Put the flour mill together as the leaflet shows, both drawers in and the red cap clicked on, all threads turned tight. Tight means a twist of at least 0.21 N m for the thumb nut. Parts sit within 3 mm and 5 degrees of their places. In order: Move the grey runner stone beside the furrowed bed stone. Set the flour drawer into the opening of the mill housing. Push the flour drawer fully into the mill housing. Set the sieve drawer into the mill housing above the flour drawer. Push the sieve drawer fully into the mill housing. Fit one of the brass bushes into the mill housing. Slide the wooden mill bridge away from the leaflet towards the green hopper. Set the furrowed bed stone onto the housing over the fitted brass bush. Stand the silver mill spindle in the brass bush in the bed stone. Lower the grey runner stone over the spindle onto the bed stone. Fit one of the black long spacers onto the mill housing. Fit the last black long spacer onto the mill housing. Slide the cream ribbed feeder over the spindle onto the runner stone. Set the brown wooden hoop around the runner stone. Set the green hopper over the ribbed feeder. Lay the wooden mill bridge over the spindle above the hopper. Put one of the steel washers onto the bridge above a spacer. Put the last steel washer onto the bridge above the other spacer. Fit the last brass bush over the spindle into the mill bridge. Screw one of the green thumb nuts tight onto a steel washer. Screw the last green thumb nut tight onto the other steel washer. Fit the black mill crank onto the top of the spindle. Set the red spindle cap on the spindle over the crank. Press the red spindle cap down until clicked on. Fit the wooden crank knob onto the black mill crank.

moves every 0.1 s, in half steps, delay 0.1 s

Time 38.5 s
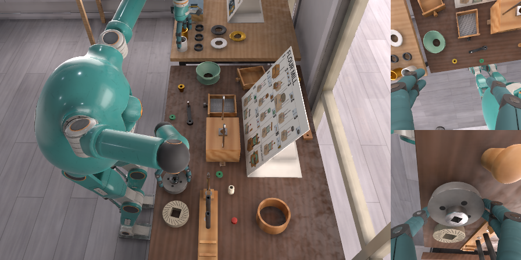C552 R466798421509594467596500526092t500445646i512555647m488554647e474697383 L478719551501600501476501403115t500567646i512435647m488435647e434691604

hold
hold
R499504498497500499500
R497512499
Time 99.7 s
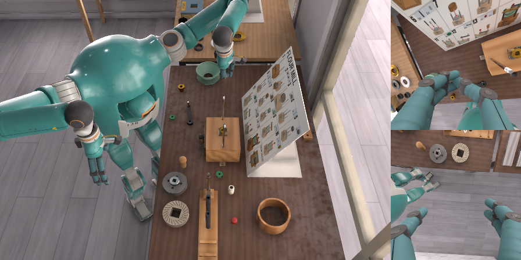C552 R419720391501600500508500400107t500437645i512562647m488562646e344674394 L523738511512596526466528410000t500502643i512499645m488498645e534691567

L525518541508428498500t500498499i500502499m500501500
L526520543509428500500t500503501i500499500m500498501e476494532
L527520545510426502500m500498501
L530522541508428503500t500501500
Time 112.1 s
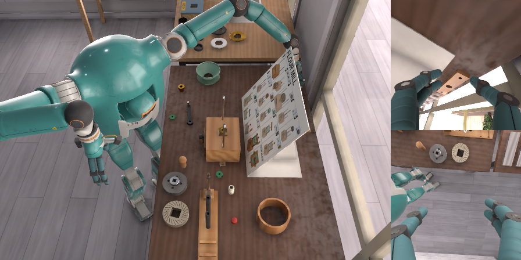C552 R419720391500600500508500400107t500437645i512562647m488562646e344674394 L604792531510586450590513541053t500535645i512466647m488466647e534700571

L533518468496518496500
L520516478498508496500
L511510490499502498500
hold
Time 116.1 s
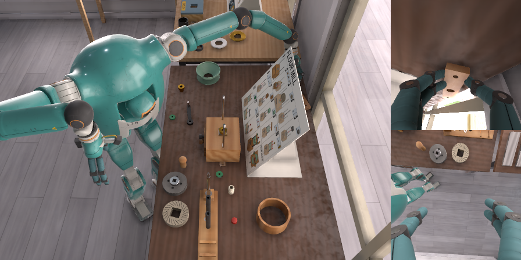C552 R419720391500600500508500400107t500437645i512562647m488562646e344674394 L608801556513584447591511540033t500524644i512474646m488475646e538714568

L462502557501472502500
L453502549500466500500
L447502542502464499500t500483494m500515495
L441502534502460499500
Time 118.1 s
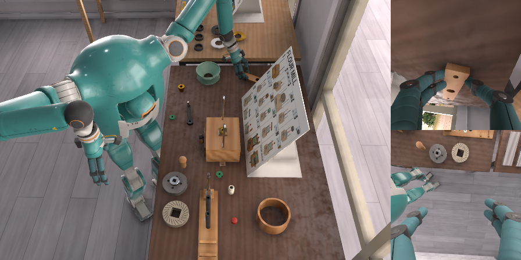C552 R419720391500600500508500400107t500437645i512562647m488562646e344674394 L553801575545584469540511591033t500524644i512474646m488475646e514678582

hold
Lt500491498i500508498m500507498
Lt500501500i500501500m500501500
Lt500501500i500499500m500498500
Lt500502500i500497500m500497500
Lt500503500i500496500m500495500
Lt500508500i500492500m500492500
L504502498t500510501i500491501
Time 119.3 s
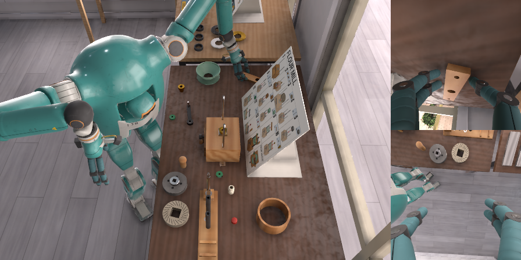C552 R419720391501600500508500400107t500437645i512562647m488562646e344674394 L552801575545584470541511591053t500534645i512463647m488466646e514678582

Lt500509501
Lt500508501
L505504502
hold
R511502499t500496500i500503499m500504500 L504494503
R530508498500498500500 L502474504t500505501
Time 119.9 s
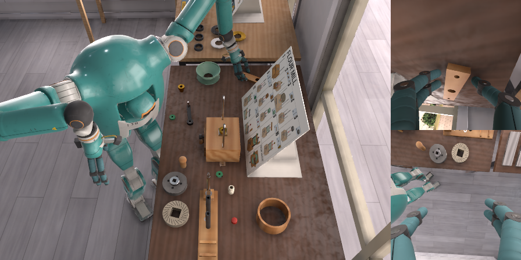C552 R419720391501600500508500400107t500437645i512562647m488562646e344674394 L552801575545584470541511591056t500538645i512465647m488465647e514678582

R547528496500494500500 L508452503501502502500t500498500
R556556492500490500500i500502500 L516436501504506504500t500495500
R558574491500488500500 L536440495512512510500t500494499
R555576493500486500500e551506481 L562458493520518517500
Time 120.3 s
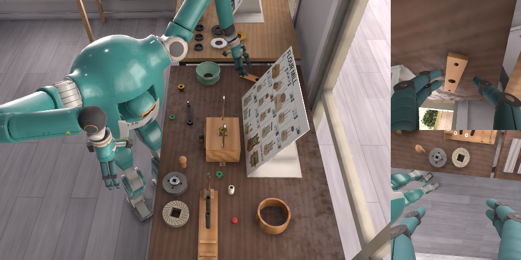C552 R428726390500600500512500401115t500433645i512565646m488565646e352673391 L553791575543585470542510590058t500540646i512465646m488465647e508670580

R551574494499486498500e548508485 L580472489522522522500e551488425
R546572494499486498500 L585478486524524526500t500499500e558502424
R542572494500486500500 L582480485526524525500e555514427
R546576493499486498500 L582470481527528527500e549522437
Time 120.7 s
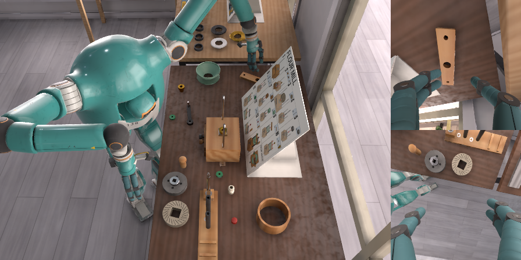C552 R439743389500600501523501403115t500433645i512566646m488565646e364675387 L568784574524595480555504583055t500536645i512465646m488465647e517666564

R550588493499484498500 L584460475531532529500e544530446
R555588493499482498500 L575442475528536524500e529522460
R557592493500482500500 L558424477515540512500e509502478
R555592493499484498500 L537412477504542503500
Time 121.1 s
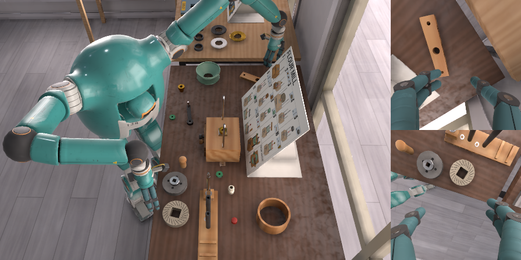C552 R450761388500600500535501406115t500433645i512566646m488565646e377682383 L585775570502600499573499568054t500536645i512465646m488465647e526672553

R555590493499484498500 L519406475500542500500
R551586494499486498500 L502406472500540500500e467464497
R548574493497490499500 L488404468500536500500e455458514
R536558495497494499500 L476408465500534500500e446458527
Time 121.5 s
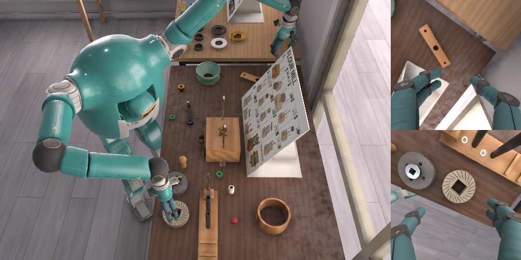C552 R461781387500600501546501411115t500433645i512566646m488565646e392693381 L589755565500600500590499543054t500536645i512465646m488465647e522666551

R523540497 L463414467500530500500e441460534
R513526498 L456420466498528501500e440472550
L453426465498526501500e444490571
R500502500 L457432468501524502500e455506574
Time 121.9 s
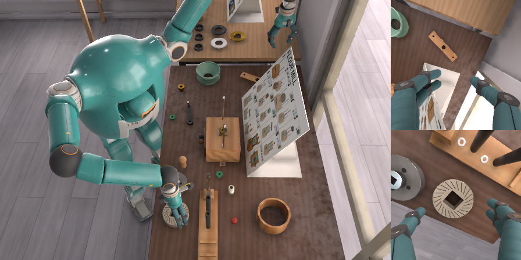C552 R467791386500600500548500412115t500433645i512566646m488565646e400699382 L582736557501600500598499520054t500536645i512465646m488465647e509657559

L460436471501522502500e466512562
L463442472500520500500e475514548
L470456477500516500500e486514534
L479468486499512503500e495512521
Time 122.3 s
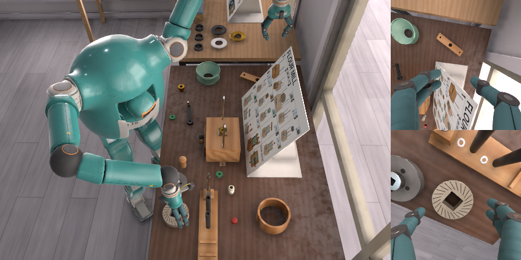C552 R467791386500600500548500412115t500433645i512566646m488565646e400699382 L573722551501600500600499504054t500536645i512465646m488465647e501659573

L490486494499506503500e500506509
L499498498e502502504
hold
hold
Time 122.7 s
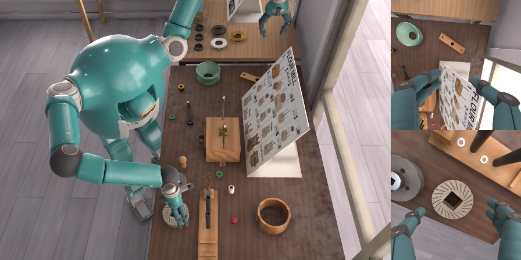C552 R467791386500600500548500412115t500433645i512566646m488565646e399699382 L571718549501600500600499498054t500536645i512465646m488465647e500661575

hold
R499516507501498502500
R498534514
R499544512
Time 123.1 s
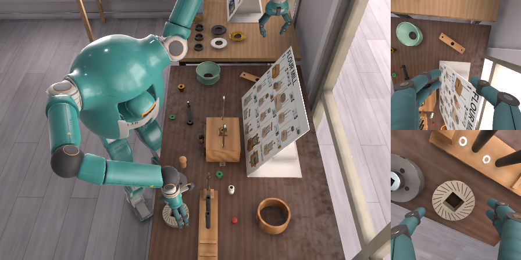C552 R467793387499600500549501413115t500433645i512566646m488565646e400700382 L571718549501600500600499498054t500536645i512465646m488465647e500661575

R500542504
R500534500
R500524500
hold
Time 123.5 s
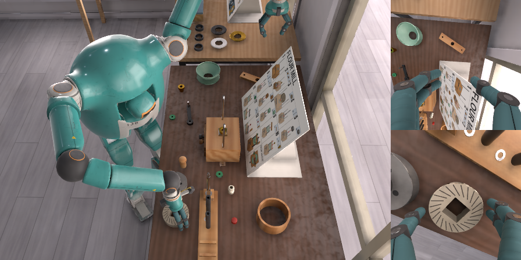C552 R467801388499600500549501413115t500433645i512566646m488565646e402705382 L571718549501600500600499498054t500536645i512465646m488465647e500661575

hold
R502500499
Rt500510500i500491500m500491500
R500500500t500514500i500487500m500487500
Ri500488500m500488500
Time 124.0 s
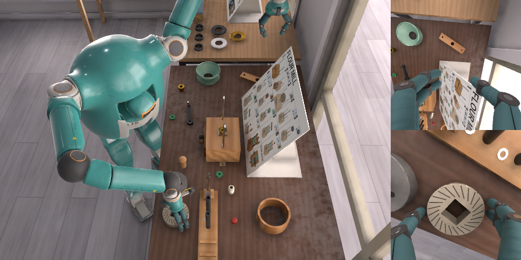C552 R467802388499600500549501413111t500435645i512564646m488564646e402706382 L571718549501600500600499498054t500536645i512465646m488465647e500661575

Rt500505501i500496501m500496501
Rt500514502i500490502m500490502
Rt500526501i500481502m500481502
Rt500529500i500479501m500479501
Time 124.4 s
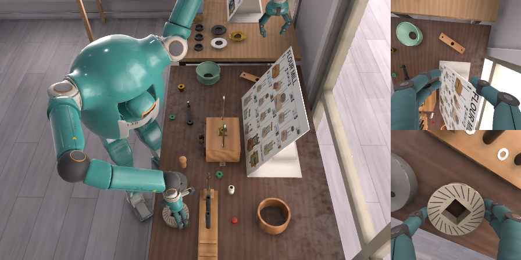C552 R467802388499600500549501413095t500443646i512555647m488555647e402706382 L571718549501600500600499498054t500536645i512465646m488465647e500661575

Rt500531497i500476499m500476499
hold
Rt500529497i500477499m500477499
Rt500528498i500479499m500479499
R500490500t500524499i500482500m500482500
R501472502t500522500i500484500m500484500e499476503
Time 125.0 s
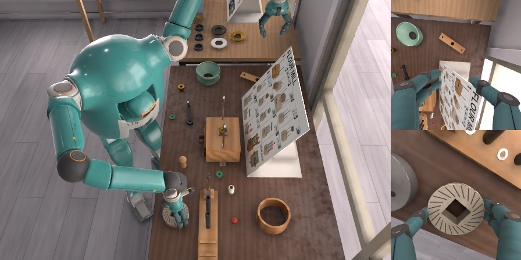C552 R467802388499600500549501413092t500445646i512554647m488554647e402706382 L571718549501600500600499498054t500536645i512465646m488465647e500661575

R502448504t500519500i500485500m500485500
R500432504t500518500i500487500m500486500
R499426507t500517500m500487500
R501424511t500516500i500487500
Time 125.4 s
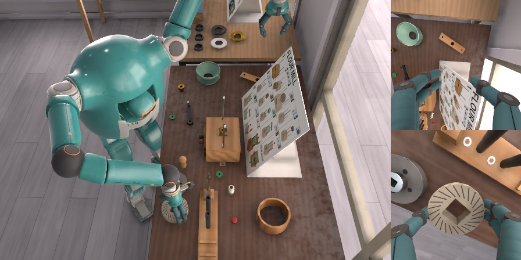C552 R467791389500600500549500413093t500445646i512555647m488555647e400700382 L571718549501600500600499498054t500536645i512465646m488465647e500661575

R501428515501498502500
R501428520i500488500e494460510 L500500500
R500430522500498500500i500488501m500488501e495458512
R501430524500498500500t500515501e493458513
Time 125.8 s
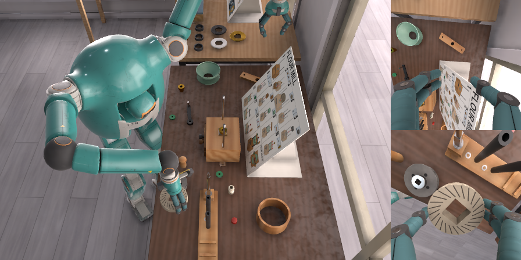C552 R467775392499600500550500413093t500444646i512555647m488555647e398692383 L571718549501600500600499498054t500536645i512465646m488465647e500661575

R502432530500496500500
R505432531
R506436533501498502500t500517500i500487500m500487500
R507436537501498502500
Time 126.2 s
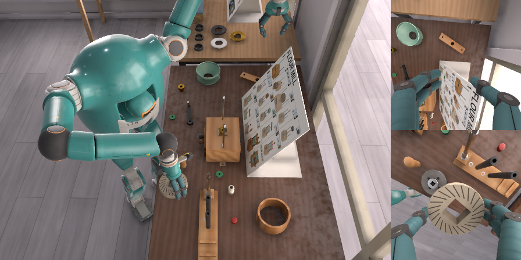C552 R468761398499600500551500414093t500444646i512555647m488555647e396683386 L571718549501600500600499498054t500536645i512465646m488465647e500660576

R508438538500496500500t500518500m500486500
R508438538
R511440539500496500500m500487501e512466523
R514440540t500517500
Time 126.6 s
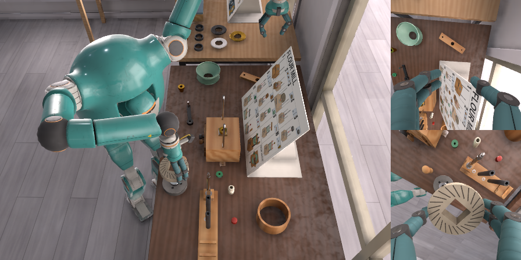C552 R470747406499600500553500415093t500444646i512554647m488554647e398677389 L571718549501600500600499498054t500536645i512465646m488465647e500660576

R515442542500498500500
R515440544500496500500
R516444546
R519444546500498500500
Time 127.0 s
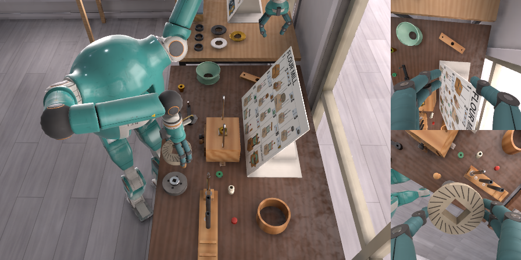C552 R473735416499600500556500417093t500444646i512555647m488554647e401671395 L571718549501600500600499498054t500536645i512465646m488465647e500661575

R521446546500496500500e523472533
R522448547e524472535
R524450546500498500500e527476536
R526452547500496500500
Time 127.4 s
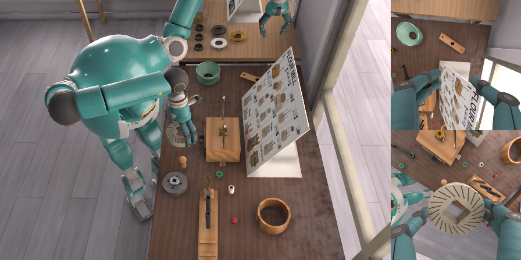C552 R478724426499600500557500418093t500444646i512555647m488554647e406665401 L571718549501600500600499498054t500536645i512465646m488465647e500661575

R527452549
R528452551500498500500
R531456552500498500500
R532462551500496500500
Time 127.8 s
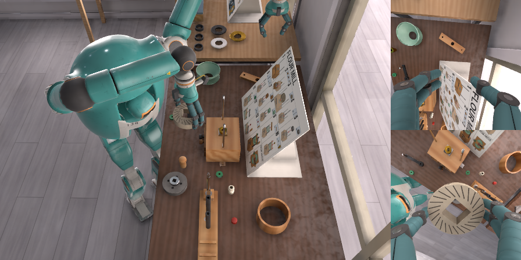C552 R484714437499600500559500419093t500444646i512555647m488554647e413661410 L571718549501600500600499498054t500536645i512465646m488465647e500661575

R538466553
R539470554500496500500e540492556
R541478555e539496559
R545488553499496498500e542504557
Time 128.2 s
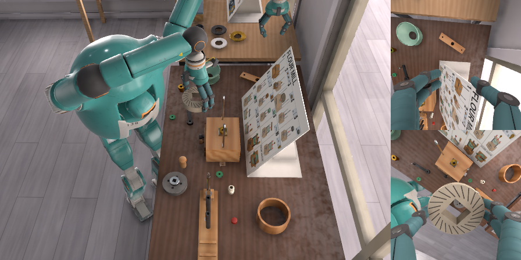C552 R492707448498600500561501421093t500444646i512555647m488554647e422660421 L571718549501600500600499498054t500536645i512465646m488465647e500661575

R547502553e546514555
R547516548500498500500e544522552
R546532542500496500500e542526548
R541542537
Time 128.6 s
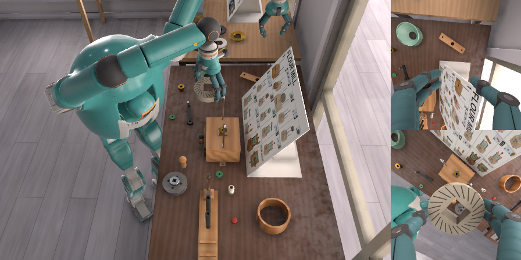C552 R502709459498600500563501422093t500444646i512555647m488554647e432663433 L571718549501600500600499498054t500536645i512465646m488465647e500661575

R535552529499498498500
R529558521499498498500
R526562516499496498500
R522564513
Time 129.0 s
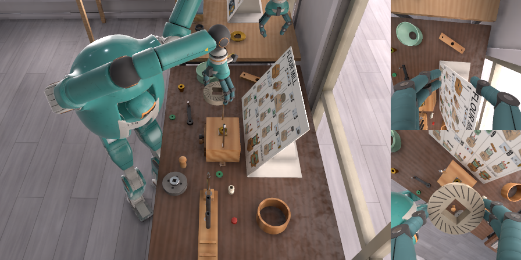C552 R510721465499600499564500424093t500444646i512555647m488554647e440669439 L571718549501600500600499498054t500536645i512465646m488465647e500661575

R519568511500498500500
R515566508502498499500e518528500
R513568507e513524498
R509568504500498500500
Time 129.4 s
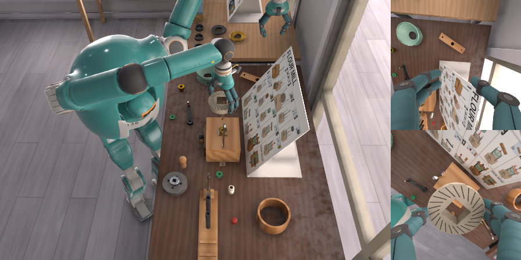C552 R513735467499600499566500425093t500444646i512554647m488554647e444677440 L571718549501600500600499498054t500536645i512465646m488465647e500661575

R508568503
R508570503500498500500
R505554502
R501522502
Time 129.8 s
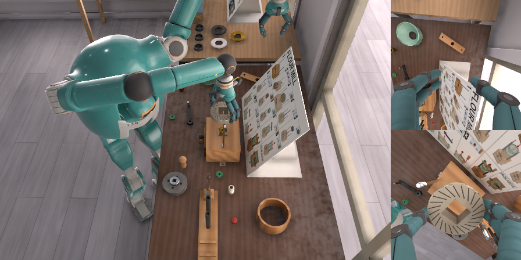C552 R515752468498600499567500426093t500444646i512554647m488554647e447684439 L571718549501600500600499498054t500536645i512465646m488465647e500661575

R500500500
hold
hold
R500498500
R500504500500498500500
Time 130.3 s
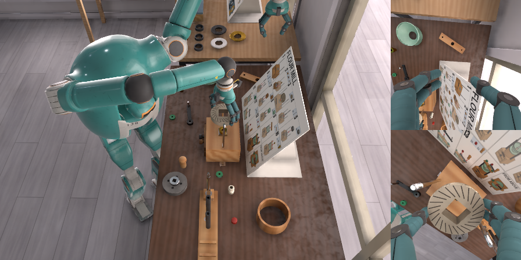C552 R515753468499600499567500426093t500444646i512555647m488554647e448686439 L571718549501600500600499498054t500536645i512465646m488465647e500661575

R502528499
R503556501e510524502
R503570501e510528502
R500566500
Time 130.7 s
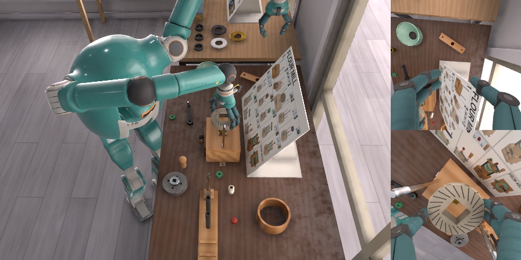C552 R516762469499600499568500427093t500444646i512554647m488554647e449689438 L571718549501600500600499498054t500536645i512465646m488465647e500661575

R499554498
R500532500
R500518500
hold
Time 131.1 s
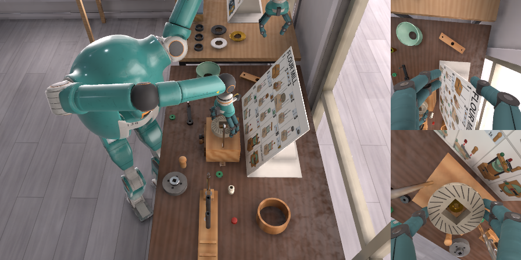C552 R516772469499600499568500427093t500444646i512554647m488554647e450694438 L571718549501600500600499498054t500536645i512465646m488465647e500661575

hold
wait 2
R499500498500498500500
R498504496499498503500
R498508496
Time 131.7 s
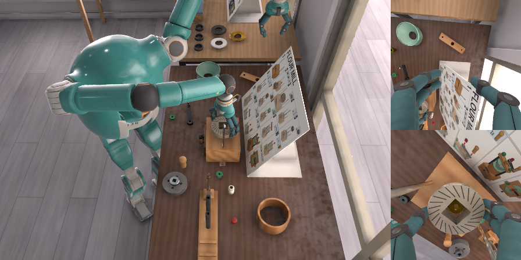C552 R516773468499600499569500427093t500444646i512554647m488554647e451695438 L571718549501600500600499498054t500536645i512465646m488465647e500661575

R500510500
R500512500
R500512500
R500512500
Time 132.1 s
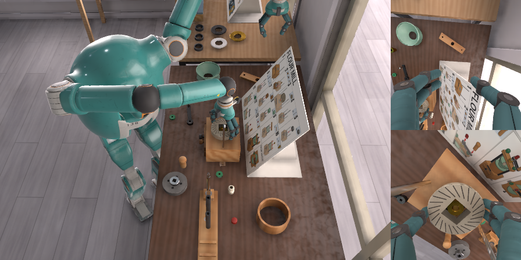C552 R516776468498600499568501427093t500444646i512554647m488554647e451697438 L571718549501600500600499498054t500536645i512465646m488465647e500661575

R500512500
R500510500
R500510500
hold
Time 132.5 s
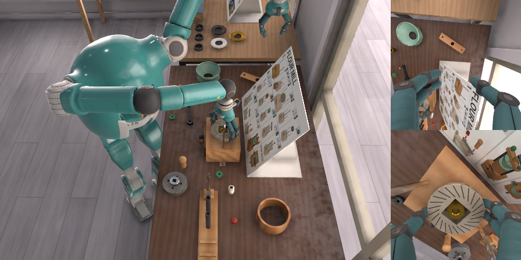C552 R516779468498600499569501427093t500444646i512554647m488554647e451699438 L571718549501600500600499498054t500536645i512465646m488465647e500661575

R500500500
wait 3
Rt500512500i500490501m500491500
Rt500504500i500497500m500497500
Rt500499500i500501500m500501500
Rt500498500i500502500m500502500
Rt500497500i500503500m500503500
Rt500496500i500504500m500504500
Rt500491500i500509500m500509500
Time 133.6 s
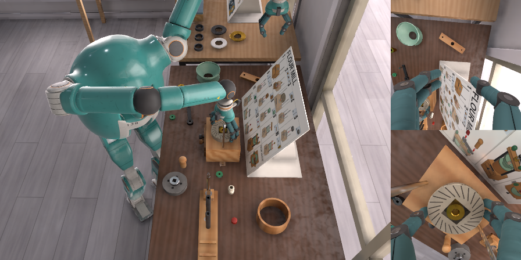C552 R516779468498600499568501427099t500441646i512557647m488557647e452699438 L571718549501600500600499498054t500536645i512465646m488465647e500661575

Rt500493500m500507500
Ri500505500
hold
hold
hold
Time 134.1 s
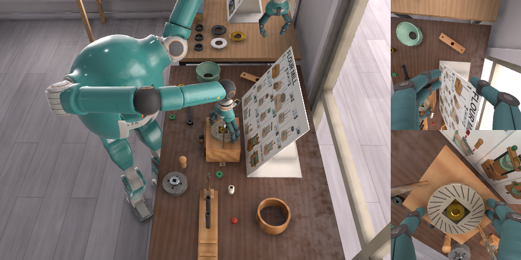C552 R516779468498600499568501427115t500433646i512565647m488564647e452699438 L571718549501600500600499498054t500536645i512465646m488465647e500661575

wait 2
R500478500
R500454500t500505500i500496500m500497500
R502436499502500499500t500513500i500489500m500489500e491462500
R502430499504500498500i500489500e488458499
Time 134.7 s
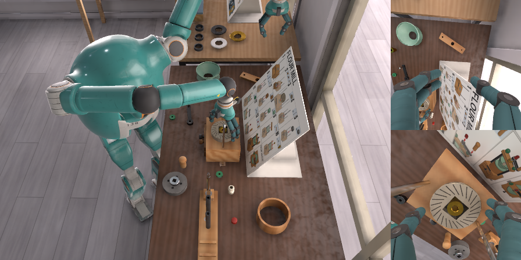C552 R516774468498600499568501427113t500434646i512565647m488564647e451697438 L571718549501600500600499498054t500536645i512465646m488465647e500661575

R504428494504504496500t500509500i500489500m500489500
R504428491505506493500t500505500i500489500m500489500
R506432486511508490500t500504500i500489500m500489500
R509428482513510487500t500505500i500488500m500489500
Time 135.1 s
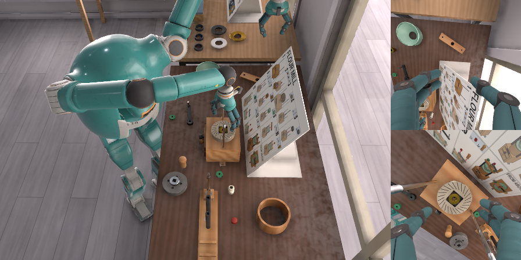C552 R517759467501600502567501425087t500447646i512551647m488550647e448688436 L571718549501600500600499498054t500536645i512465646m488465647e500660576

R507432474512510485500t500507500i500488500m500489500e469462462 Le500502500
R506438468512510483500t500509500i500488500m500489500e468464460
R503442458513512482500t500509500i500488500m500488500e458468447
R499448449515514481500t500508500i500488500m500488500
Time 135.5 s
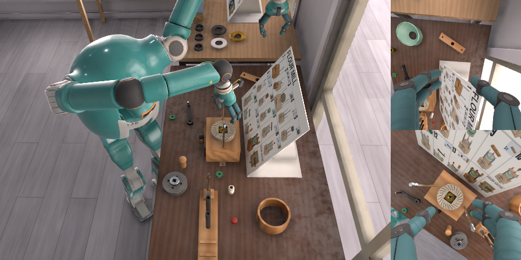C552 R519744461513599510561500421066t500454646i512537647m488537647e441680427 L571718549501600500600499498054t500536645i512465646m488465647e500661575

R491460442514514479500t500511500i500489500m500488500
R484476437514514479500t500512500i500494500m500494500
R475488432514514479500t500512500i500496500m500495500
R467500434513514478500t500505500
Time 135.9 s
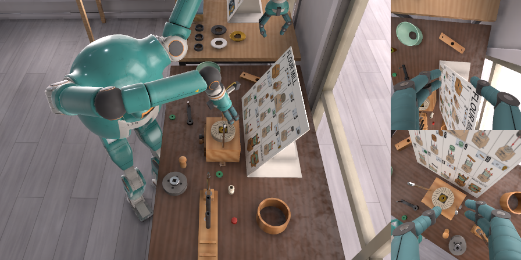C552 R518735449530594519552500415041t500466646i512524647m488524647e430676412 L571718549501600500600499498054t500536645i512465646m488465647e500661576

R459510438512514478500t500506498i500493498m500493498
R455518442512514478500t500504500i500499500m500499500e415502438
R452524446511514477500t500505499i500497499m500497499
R451528451509512478500t500510497i500494498m500494498
